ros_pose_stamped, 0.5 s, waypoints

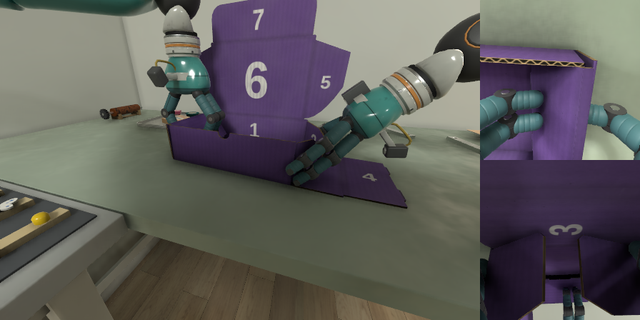R 511 -18 823, 10 73 -67, -99 14 0, 126, tips 0 -80 143, 12 76 145, -12 86 140. L 525 200 834, 0 0 -100, 19 98 0, 30, tips 0 25 129, 12 -22 129, -12 -23 129. Base. Head 13 25. Camera 187 21 953, 88 20 -42, 23 -97 0
right_pose: {position: {x: 0.5109, y: -0.0181, z: 0.8234}, orientation: {x: -0.601, y: 0.689, z: 0.266, w: 0.306}}
right_gripper: {position: 0.1261}
right_thumb: {thumb_x: 0.0000, thumb_y: -0.0799, thumb_z: 0.1428}
right_index: {index_x: 0.0115, index_y: 0.0759, index_z: 0.1453}
right_middle: {middle_x: -0.0115, middle_y: 0.0858, middle_z: 0.1399}
left_pose: {position: {x: 0.5247, y: 0.2004, z: 0.8343}, orientation: {x: -0.096, y: -0.995, z: 0.000, w: 0.001}}
left_gripper: {position: 0.0301}
left_thumb: {thumb_x: 0.0000, thumb_y: 0.0246, thumb_z: 0.1287}
left_index: {index_x: 0.0115, index_y: -0.0224, index_z: 0.1291}
left_middle: {middle_x: -0.0115, middle_y: -0.0226, middle_z: 0.1292}
base: {forward: 0.0000, left: 0.0000, turn_left: 0.000}
head: {pan: 0.228, tilt: 0.437}

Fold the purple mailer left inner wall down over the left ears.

right_pose: {position: {x: 0.5110, y: -0.0178, z: 0.8229}, orientation: {x: -0.600, y: 0.689, z: 0.266, w: 0.306}}
right_thumb: {thumb_x: 0.0000, thumb_y: -0.0774, thumb_z: 0.1441}
right_index: {index_x: 0.0115, index_y: 0.0747, index_z: 0.1456}
right_middle: {middle_x: -0.0115, middle_y: 0.0821, middle_z: 0.1419}
left_pose: {position: {x: 0.5244, y: 0.2010, z: 0.8335}, orientation: {x: -0.097, y: -0.995, z: 0.000, w: 0.001}}
left_gripper: {position: 0.0059}
left_thumb: {thumb_x: 0.0000, thumb_y: 0.0154, thumb_z: 0.1275}
left_index: {index_x: 0.0115, index_y: -0.0131, index_z: 0.1272}
left_middle: {middle_x: -0.0115, middle_y: -0.0145, middle_z: 0.1278}
base: {forward: -0.0001, left: -0.0001, turn_left: 0.000}
